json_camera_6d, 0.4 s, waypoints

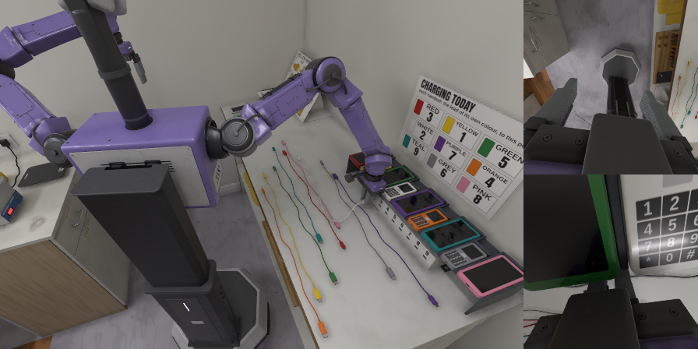R 404 97 999, 9 73 67, 29 63 -72, 15. L -477 -340 934, 9 73 67, 100 -5 -7, 94. Base. Camera 828, -9 -73 -67
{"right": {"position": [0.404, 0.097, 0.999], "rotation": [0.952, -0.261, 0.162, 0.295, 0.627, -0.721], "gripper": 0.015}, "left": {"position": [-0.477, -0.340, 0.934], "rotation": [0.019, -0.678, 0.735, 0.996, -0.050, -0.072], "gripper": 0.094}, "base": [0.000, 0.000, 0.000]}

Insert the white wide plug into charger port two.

{"right": {"position": [0.415, 0.094, 1.001], "rotation": [0.952, -0.261, 0.162, 0.294, 0.627, -0.722], "gripper": 0.000}, "left": {"position": [-0.477, -0.340, 0.934], "rotation": [0.019, -0.678, 0.735, 0.996, -0.050, -0.072], "gripper": 0.094}, "base": [0.001, 0.000, 0.000]}
